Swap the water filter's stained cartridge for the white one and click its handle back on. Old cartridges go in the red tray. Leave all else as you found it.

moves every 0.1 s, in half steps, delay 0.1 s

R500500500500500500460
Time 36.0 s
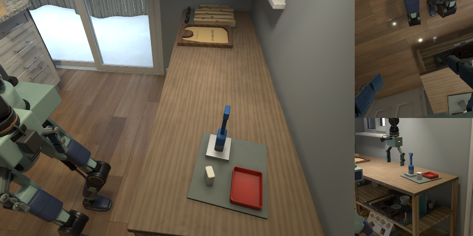C546 R420616314500600500521500598138e370492364

R510498506501500498460
R527498516499500497460
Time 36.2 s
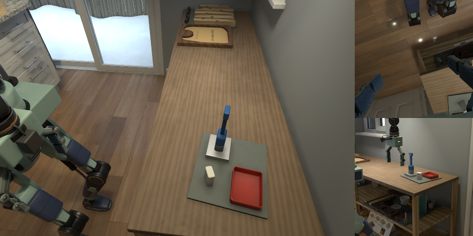C546 R420616314500600500521500598135e370492364

R550496530497502493460
R573492541497502489460
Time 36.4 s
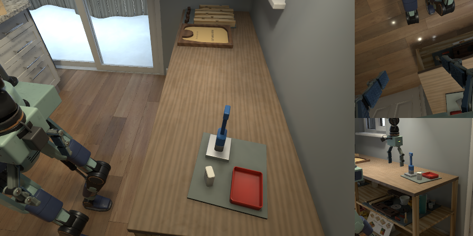C546 R424616317502600500521500598112e370492364

R587490550498502487463
R592490553498502487500
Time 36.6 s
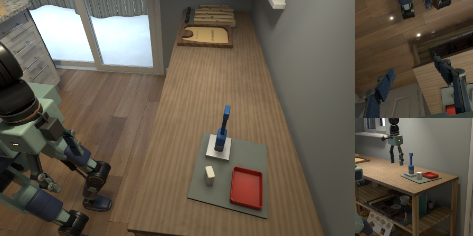C546 R433614322506600498522500598083e371492365

R595490555497502486500
R594490554497502486500
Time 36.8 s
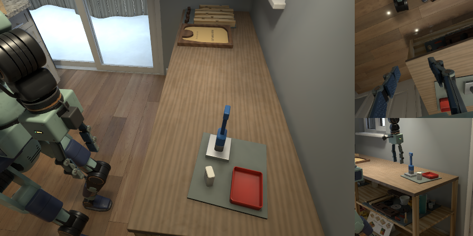C546 R443613328511599497523500597068e372492365

R592490553498500487500
R594490554498500487500
